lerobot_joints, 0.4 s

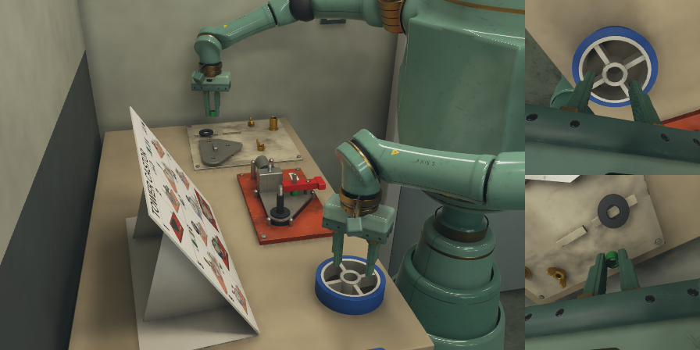R joints 71 80 -89 63 -106 80 -98, 370 -662 59, 0 -1 -100, 84 -55 1, 17. L joints 75 32 -89 98 103 -100 -49, 448 133 56, 0 1 -100, 54 -84 -1, 49. Torso joints 390. Base. Camera 938 689 625, -42 -77 -47, -88 48 0
{"right_j1.pos": 71.1, "right_j2.pos": 80.1, "right_j3.pos": -89.5, "right_j4.pos": 62.6, "right_j5.pos": -106.3, "right_j6.pos": 80.0, "right_j7.pos": -98.2, "right_grip.pos": 15, "left_j1.pos": 74.8, "left_j2.pos": 32.1, "left_j3.pos": -89.3, "left_j4.pos": 98.2, "left_j5.pos": 102.7, "left_j6.pos": -100.1, "left_j7.pos": -49.3, "left_grip.pos": 44, "t1.pos": 390.5, "forward.pos": 0.0, "left.pos": 0.0, "turn_left.pos": 0.0}

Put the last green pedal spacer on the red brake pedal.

{"right_j1.pos": 73.9, "right_j2.pos": 86.1, "right_j3.pos": -86.7, "right_j4.pos": 87.9, "right_j5.pos": -116.3, "right_j6.pos": 86.6, "right_j7.pos": -65.7, "right_grip.pos": 0, "left_j1.pos": 74.8, "left_j2.pos": 32.2, "left_j3.pos": -89.3, "left_j4.pos": 98.2, "left_j5.pos": 102.6, "left_j6.pos": -100.1, "left_j7.pos": -49.3, "left_grip.pos": 44, "t1.pos": 390.4, "forward.pos": 0.0, "left.pos": 0.0, "turn_left.pos": 0.0}
